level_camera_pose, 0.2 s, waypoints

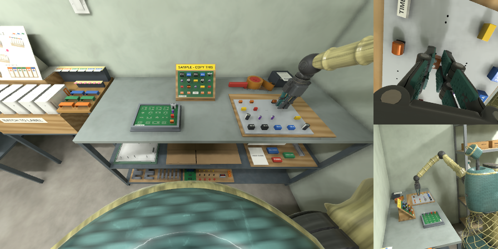R 548 493 570, 1 100 0, -1 0 -100, 13. Base. Camera 554, 0 76 65, 100 0 0
R637623393501600500499500400013 B500500500

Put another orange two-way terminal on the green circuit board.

R627613390501600500499500400000
